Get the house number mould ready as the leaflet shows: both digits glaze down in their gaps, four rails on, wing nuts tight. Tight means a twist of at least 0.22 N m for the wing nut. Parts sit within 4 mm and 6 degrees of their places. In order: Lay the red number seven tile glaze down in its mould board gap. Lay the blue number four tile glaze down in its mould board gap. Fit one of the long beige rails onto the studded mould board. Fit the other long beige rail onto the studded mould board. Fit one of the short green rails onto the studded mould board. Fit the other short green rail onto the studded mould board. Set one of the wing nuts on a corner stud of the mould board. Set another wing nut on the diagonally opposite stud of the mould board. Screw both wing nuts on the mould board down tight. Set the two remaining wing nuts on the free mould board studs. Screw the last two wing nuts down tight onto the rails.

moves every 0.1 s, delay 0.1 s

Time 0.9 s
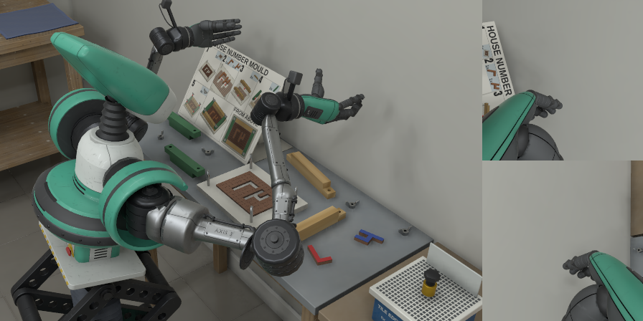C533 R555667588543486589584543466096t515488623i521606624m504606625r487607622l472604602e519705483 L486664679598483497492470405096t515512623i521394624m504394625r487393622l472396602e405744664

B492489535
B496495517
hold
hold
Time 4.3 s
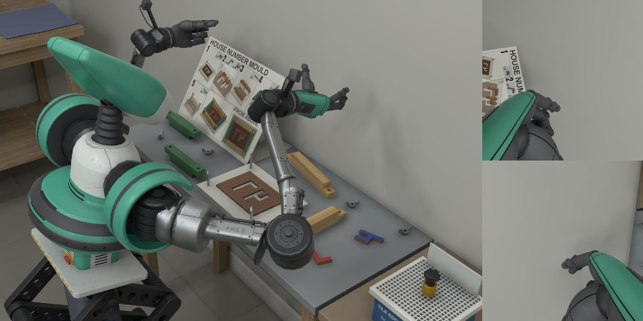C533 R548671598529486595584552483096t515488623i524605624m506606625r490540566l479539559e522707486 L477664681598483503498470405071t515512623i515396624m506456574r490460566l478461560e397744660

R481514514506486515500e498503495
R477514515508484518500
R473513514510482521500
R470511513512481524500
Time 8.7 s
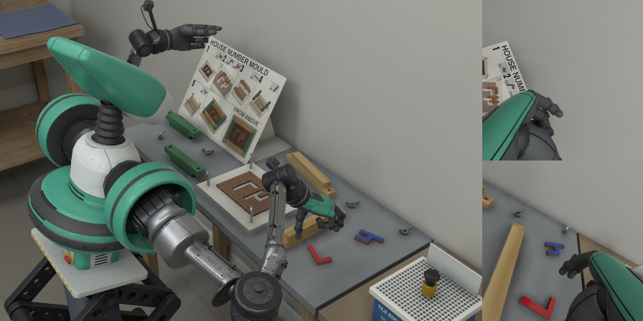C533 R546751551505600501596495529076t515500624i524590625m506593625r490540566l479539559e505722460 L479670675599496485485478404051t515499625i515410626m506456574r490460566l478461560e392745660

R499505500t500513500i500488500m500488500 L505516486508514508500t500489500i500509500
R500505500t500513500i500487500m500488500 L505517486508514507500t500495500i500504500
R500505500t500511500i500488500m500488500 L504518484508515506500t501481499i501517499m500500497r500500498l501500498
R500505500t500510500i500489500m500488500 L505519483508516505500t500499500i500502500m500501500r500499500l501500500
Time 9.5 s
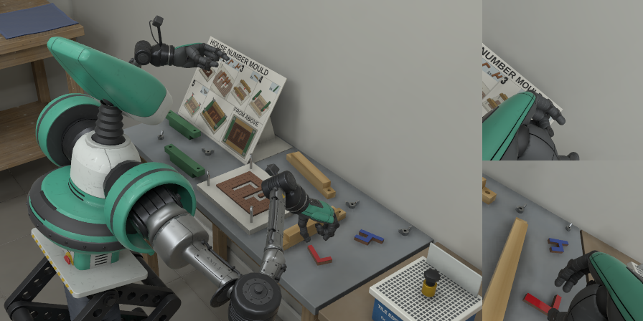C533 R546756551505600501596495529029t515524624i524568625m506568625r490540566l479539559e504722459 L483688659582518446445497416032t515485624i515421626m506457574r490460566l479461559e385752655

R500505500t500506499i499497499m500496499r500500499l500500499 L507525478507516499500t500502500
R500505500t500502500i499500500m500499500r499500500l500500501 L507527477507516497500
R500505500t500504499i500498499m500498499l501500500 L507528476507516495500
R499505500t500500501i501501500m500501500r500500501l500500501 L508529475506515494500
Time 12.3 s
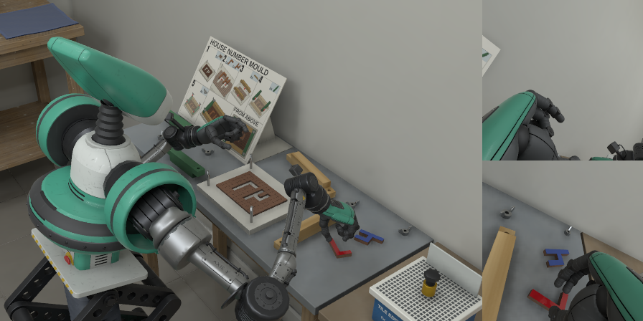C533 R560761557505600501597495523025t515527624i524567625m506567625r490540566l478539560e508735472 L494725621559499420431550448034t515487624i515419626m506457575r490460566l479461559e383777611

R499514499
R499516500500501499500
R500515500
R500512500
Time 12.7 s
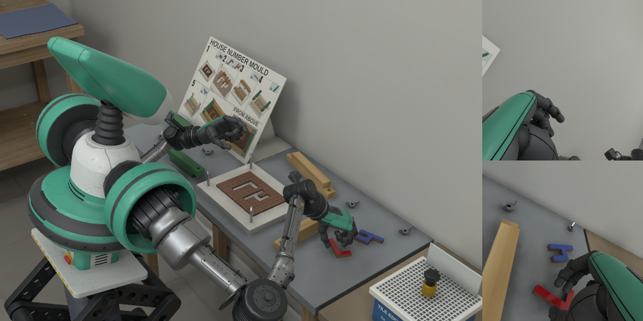C533 R560768557505600501597494522025t515527624i524567625m506567625r490540566l478539560e507737471 L494725621559499420431550448034t515487624i515419626m506457575r490460566l479461559e383777611

R499509500
hold
R500503500
Rt500499501
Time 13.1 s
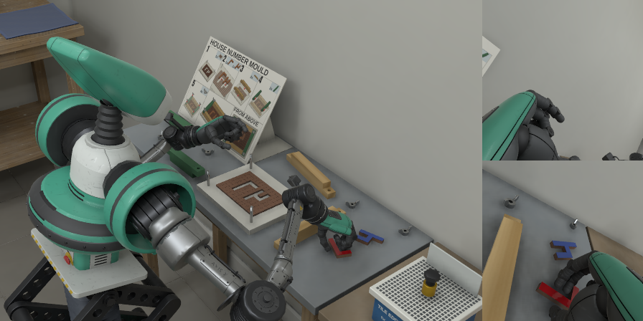C533 R560769557505600501597494522025t515527624i524567625m506567625r490540566l478539560e506737471 L494725621559499420431550448034t515487624i515419626m506457575r490460566l479461559e383777611

hold
Rt500500501i500499501m500498501
Rt500504500i500497500m500496500
R500502500t500505500i500496500m500495500
Ri500495500m500495500
R501502500500500500500t500505500i500496500m500495500
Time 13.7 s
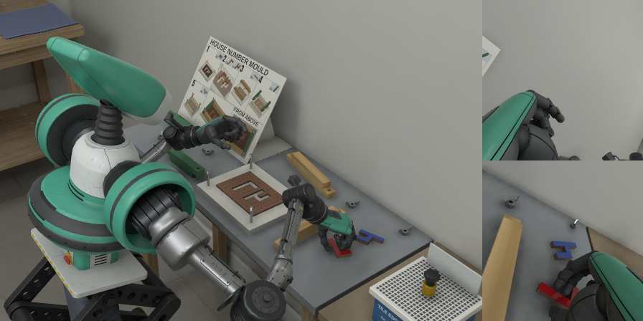C533 R560769557505600501597495522019t515529625i524564625m506563625r490540566l478539560e506737471 L494725621559499420431550448034t515487624i515419626m506457575r490460566l479461559e383777611

Rt501506500i500495500m500495500
Ri500495500m500495500
Rt500506500i500495500m500495500
Ri500495500m500497500
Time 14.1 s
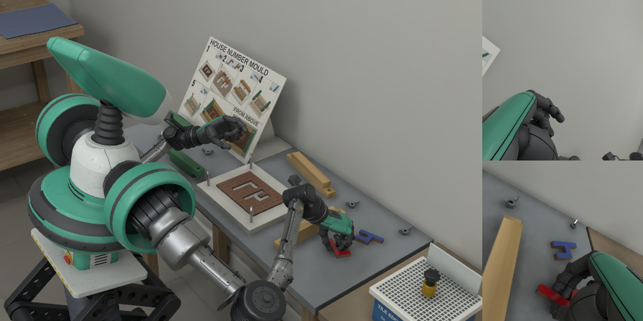C533 R560769557505600501597495522010t515532625i524558625m506557626r490540566l478539560e506737471 L494725621559499420431550448034t515487624i515419626m506457575r490460566l479461559e383777611

Rt500502499m500500499
Rt501508497i499498499m500497498r500500499l500500499
Rt501512496i498497498m500495497r500500497l501500497
Rt501516496i498495498m500494498
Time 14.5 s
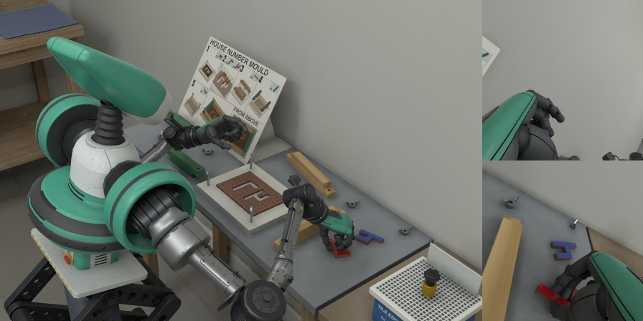C533 R560769557505600501597495522008t515533625i524557625m506556625r490540565l478539559e506737471 L494725621559499420431550448034t515487624i515419626m506457575r490460566l479461559e383777611

Rt501514496r500500497l501501497
Rr500500497l501501497
R500501500500499500500i499494498r500500497
R500494500501497502500r500500497l500500498
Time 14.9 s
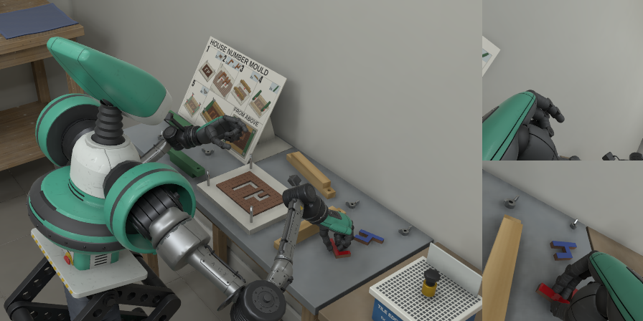C533 R560769557505600501597495523007t515534625i524557626m506556626r490540561l479540555e506737471 L494725621559499420431550448034t515487624i515419626m506457575r490460566l479461559e383777611

R500486500503495503500m499494497r500500497l500500498
R500481500505491505500
R497482501507487508500r500501497l500501498
R494483503508485508500
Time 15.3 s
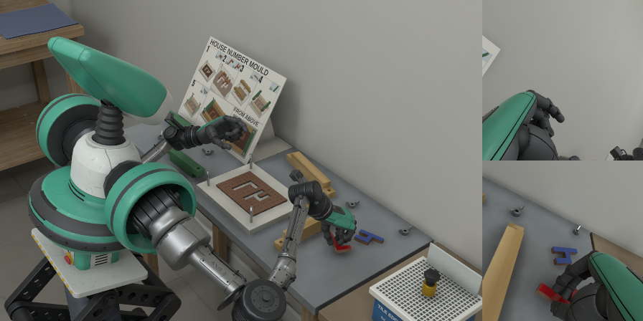C533 R559763558496600508594501535007t515534625i524557626m506556625r490540558l479540553e506733467 L494725621559499420431550448034t515487624i515419626m506457575r490460566l479461559e383777611

R492483505509485508500
R490483507509486508500r499501499l500501499
R488483509510486508500
R485482510511487507500
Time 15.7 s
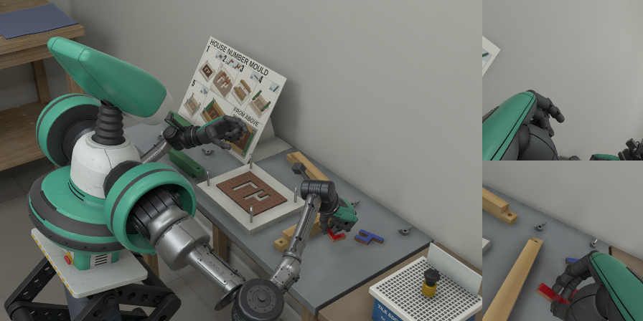C533 R554756561482596519583505555007t515534625i524557626m506556625r490541557l478542552e505730465 L494725621559499420431550448034t515487624i515419626m506457575r490460566l479461559e383777611

R483482511512487507500r500502499
R481482513512487507500
R480482515513488507500
R478482516513489507500
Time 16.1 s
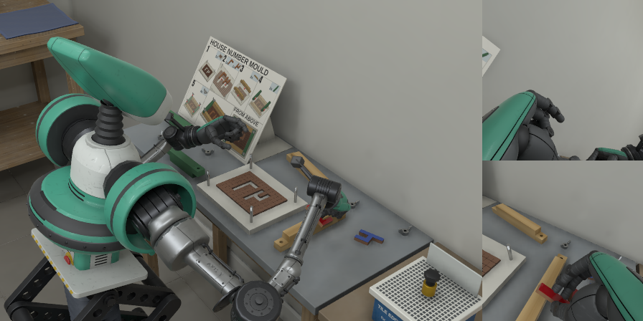C533 R546747567468589531571501570007t515534625i524557626m506556625r490543556l478542551e505732465 L494725621559499420431550448034t515487624i515419626m506457575r490460566l479461559e383777611

R476481517514490506500
R474481518515490506500
R473482518515491507500
R473482519516492506500
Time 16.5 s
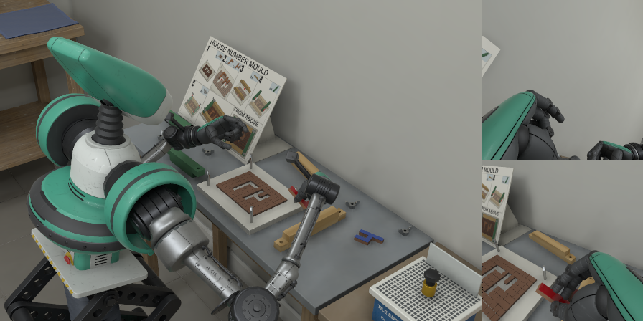C533 R534739576455578544560490579007t515534625i524557626m506556625r490543556l478542551e503738467 L494725621559499420431550448034t515487624i515419626m506457575r490460566l479461559e383777611

R472483520517493506500
R471483521517494506500
R471484521517495506500
R471485520517497506500
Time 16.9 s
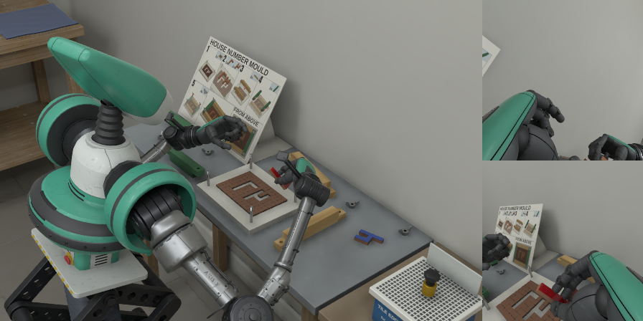C533 R521731585444561557554475580007t515534625i524557626m506556625r490543556l478542551e500748472 L494725621559499420431550448034t515487624i515419626m506457575r490460566l479461559e383777611

R472486520518498507500
R472487520518499507500
R473488520518500507500
R475489518517501507500
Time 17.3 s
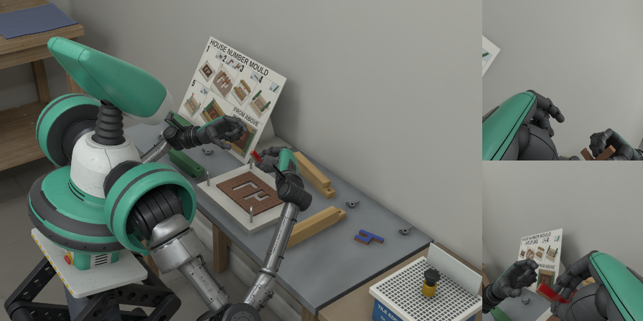C533 R509725595438538569556460572007t515534625i524557626m506556625r490543556l478542551e492759479 L494725621559499420431550448034t515487624i515419626m506457575r490460566l479461559e383777611

R477491517517503507500
R480493515517504507500
R483495513517505508500
R486497511516506508500
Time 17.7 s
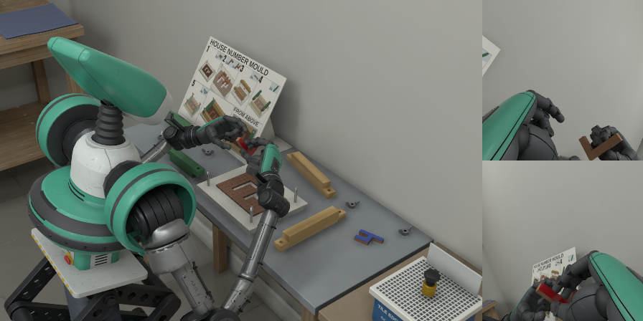C533 R501720602439513579564450558007t515534625i524557626m506556625r490543556l478542551e480769486 L494725621559499420431550448034t515487624i515419626m506457575r490460566l479461559e383777611

R489499509514507508500
R494500506508505505500
hold
hold
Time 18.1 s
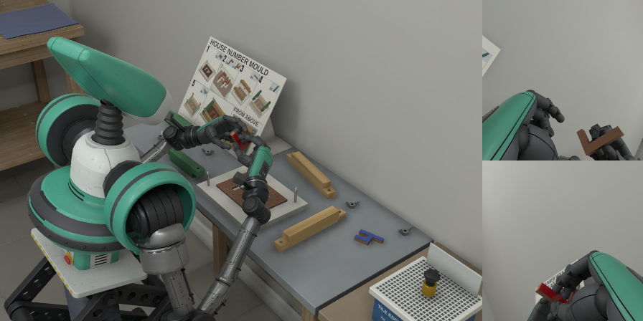C533 R498720605445498583572448546007t515534625i524557626m506556625r490543556l478542551e469774490 L494725621559499420431550448034t515487624i515419626m506457575r490460566l479461559e383777611

Rt500512496
L500499499
L503497492500501499500e498499504
L506496485499501499500e496498508
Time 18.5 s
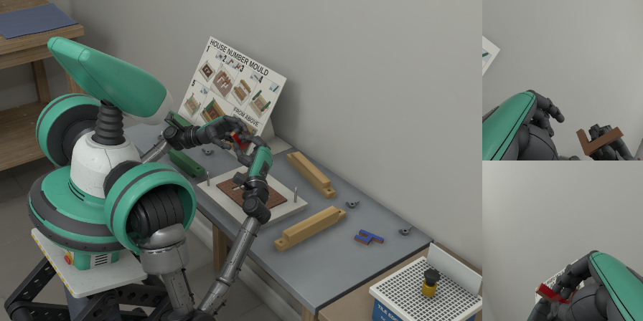C533 R498720605445498583572448546007t514534625i524556626m506556625r490543556l478542551e469774490 L494724620559499419431550448034t515487624i515419626m506457575r490460566l479461559e383777612

L508497483499500499500e498499505
L509498484e502500500
L508498487e505501498
L505498490e504501498
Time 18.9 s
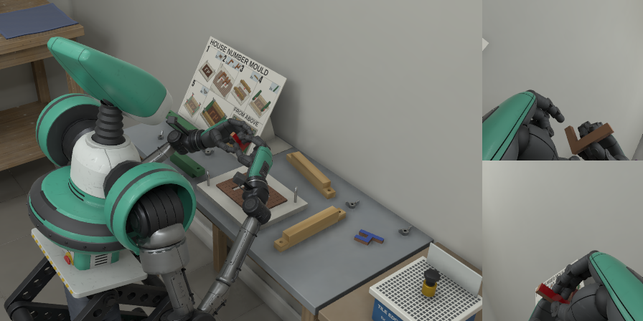C533 R498720605445498583572448546007t514534625i524556626m506556625r490543556l478542551e469774490 L498723613559497419431550448034t515487624i515419626m506457575r490460566l479461559e384777613

L503499495e502500499
hold
hold
hold
Lt500494500i500505500
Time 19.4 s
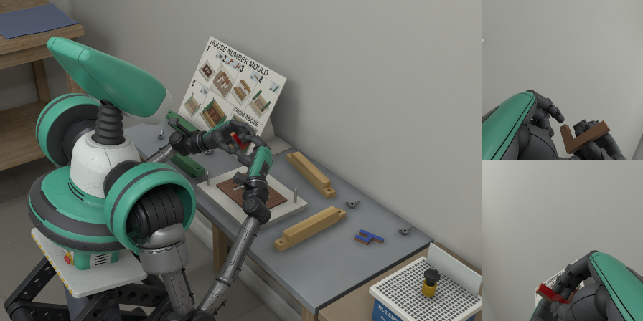C533 R498720605445498583571448546007t514534625i524556626m506556625r490543556l478542551e469774490 L499723612559497419431550448034t515487624i515419626m506457575r490460566l479461559e384777613

hold
Li500505500
Lt500496500i500505500
Lt500496500i500506500
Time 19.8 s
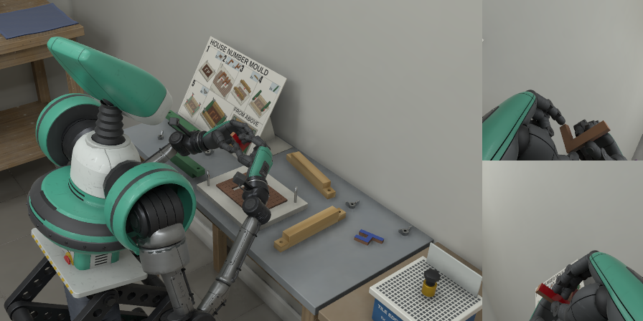C533 R498720605445498583572448546007t514534625i524556626m506556625r490543556l478542551e469774490 L499723612559497419431550448026t515481624i515425626m506457575r490460566l479461559e384777613

Li500506500
Lt500496500i500501500
Lt500497499i500504499m500500499
Lt501493499i501509498m500500498r500500498l500500498
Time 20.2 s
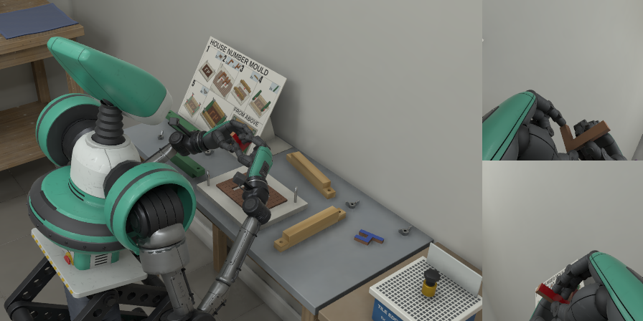C533 R498720605445498583572448546007t514534625i524556626m506556625r490543556l478542551e469774490 L499723612559497419431550448022t515479625i515427626m506457574r490460566l479461559e384777613

Lt501489498i501513497m500500497r500500497
Lm500500497l501500497
Lt500488498i501512498m500500497r500500497
Lm500500497r500500497l501499497
Lm500500497r500500497
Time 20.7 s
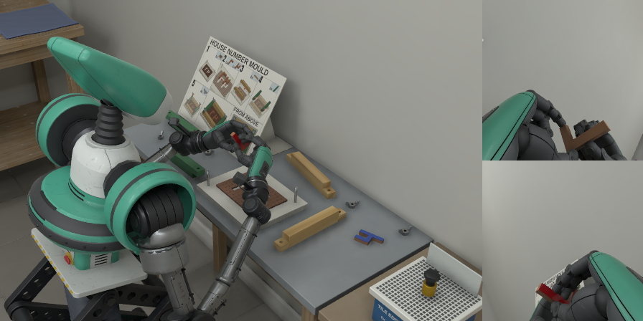C533 R498720605445498583572448546007t514534625i524556626m506556625r490543556l478542551e469774490 L499723612559497419431550448021t515479624i515429625m506457570r490460563l479461556e384777613

Lt501489498m500500497r500500497l500500498
Rt500506498i499497499m500497499 Lm500500497r500500497l500500498
Rt499500500i500499500m500499500
R499500500t500499500i500501500m500501500 Lm500500497r500499498l500499498
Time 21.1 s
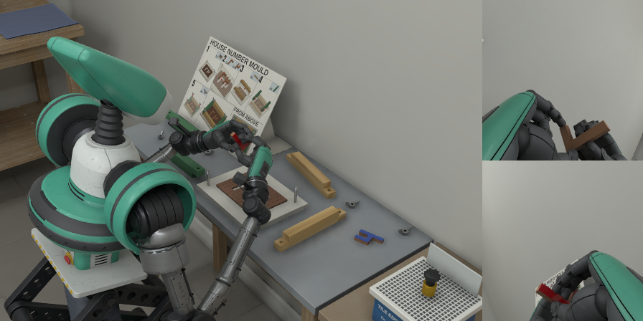C533 R498720605445498583572448546008t514533625i523557626m506556625r490543556l478542551e469774490 L499723612559497419431550448021t515479624i515429625m506457567r490460559l479460553e384777613

Rt500499500i500502500m500502500
Rt500498500i500503500m500503500
Rt500497500i500503500m500503500 Lm500499498r499499499l500499499
Rt500493500i500509500m500509500r500498504l500498502
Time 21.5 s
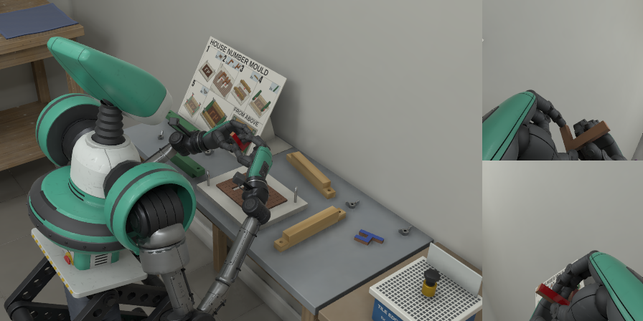C533 R498720605445498583572448546013t514531625i524559626m506559626r490543556l478542551e469774490 L499723612559497419431550448021t515479624i515429625m506457564r490459558l479459552e384777613

Rt501495500r500499503l501498503
Rt501497500r500498507l501498506 Lm500499500r500499499
hold
Rr500500504
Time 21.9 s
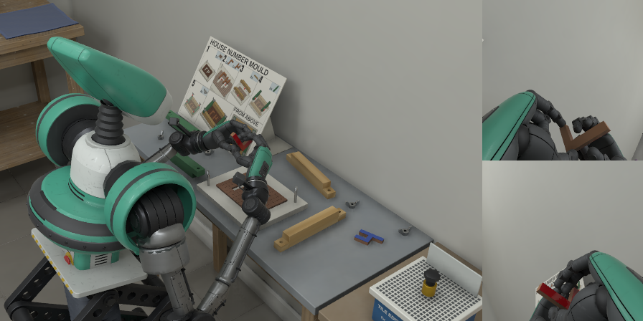C533 R498720605445498583572448546026t515526625i524567626m506567626r490541561l479539556e469774490 L499723612559497419431550448022t515479624i515429625m506455563r490458557l478459551e384777613

Rt500501500r500500502l500500502
Rr500500502l500500502
hold
R504499494
R510500485r500499501
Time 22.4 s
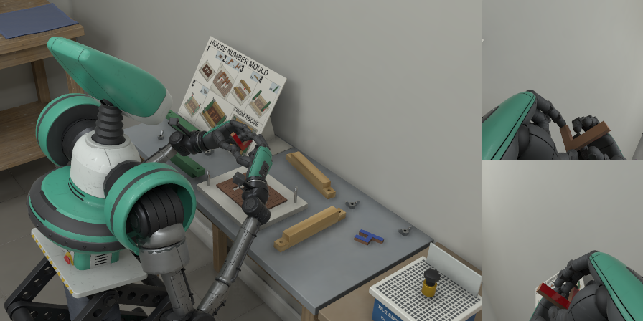C533 R498720604444498583571448546026t515526625i524567626m506567626r490541565l479539559e469774489 L499723612559497419431550448022t515479624i515429625m506455563r490458556l478459551e384777613

R514501481497500498500
R514500484491501495500
R516501487486502492500e533479472 L501502501504502500500
R522503487485502491500e534476474 L502506503510505501500
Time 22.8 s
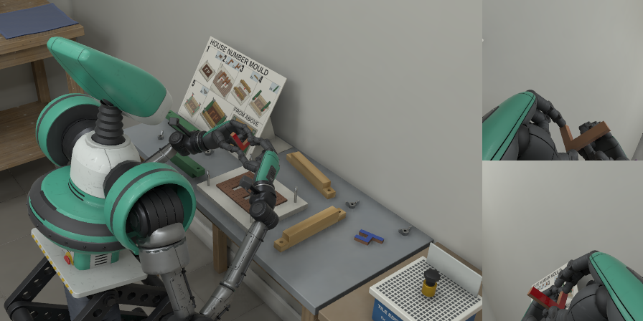C533 R504721597446508584570449550026t515527625i524567626m506567626r490540566l479539559e476769481 L499723612559498419431551449022t515479624i515429625m506455563r490458556l478459551e385777613

R528506487485502491500 L503509505515506502500
R532509486485502491500 L504509506516507502500
R536511485484502491500 L504509505516507501500
R541512484484502491500 L504509505517507501500
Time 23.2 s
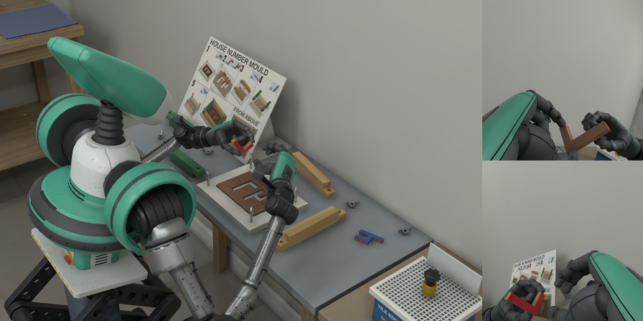C533 R516725591451534580565452560026t515527625i524567626m506567626r490540566l479539559e488759473 L500728614551517416426558467022t515479624i515429625m506455563r490458556l478459551e389774624

R544514484485502491500 L504509505517507502500
R544515485485502491500 L504509505516507502500
R545516485485503492500 L504509505516507501500
R545517486486503492500 L504508505517507501500
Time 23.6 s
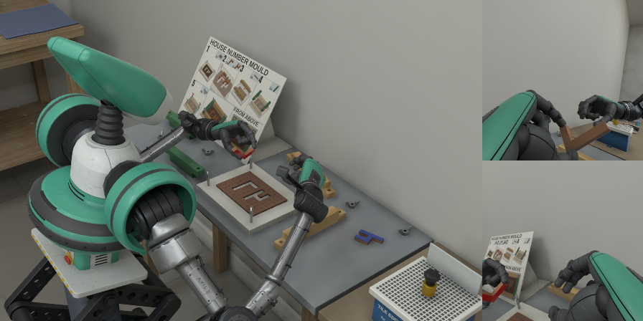C533 R536732584459557571561459568026t515527625i524567626m506567626r490540566l479539559e497750472 L501733616541538418422562490022t515479624i515429625m506455563r490458556l478459551e393769633

R544517486486502492500 L504509504517507502500
R544517487486502491500 L504509504516507502500
R544518487486502491500 L503509504516507502500
R544519487485502491500 L503509504517507501500
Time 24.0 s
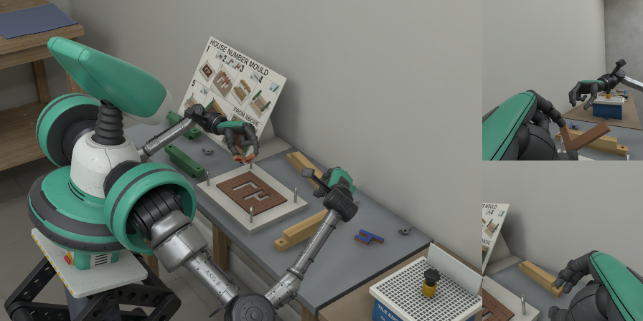C533 R556740577469575558558467574026t515527625i524567626m506567626r490540566l479539559e505744475 L503738618532559426421560514022t515479624i515429625m506455563r490458556l478459551e399764641

R543519488485503491500 L504509504517507501500
R542519489485503491500 L504509504516507502500
R538519490484502491500 L503509503516507502500
R534519491484502490500 L503509503516507501500
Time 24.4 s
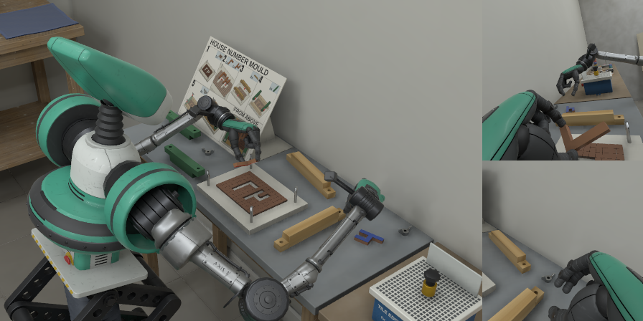C533 R575749571481590540557477579026t515527625i524567626m506567626r490540566l479539559e512738481 L504743620523576440423552536022t515479624i515429625m506455563r490458556l478459551e404758646

R530518493484503490500 L503510502517507501500
R524517495485503490500 L503510502517507501500
R517515497485502491500 L503510502516507501500
R511514499484502491500 L502509501516507502500
